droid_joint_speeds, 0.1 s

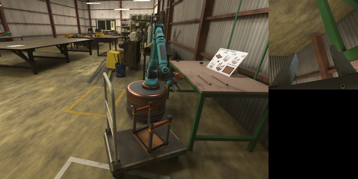R joints 84 10 129 89 30 -116, 241 -650 680, 56 -50 -66, 70 71 6, 60. Base. Camera -163 -1858 1214, -1 91 -40, 100 1 1

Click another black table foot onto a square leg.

[-0.23, -0.30, 0.16, -0.24, 0.09, 0.25, 0.45, 0.000, 0.000, 0.00]
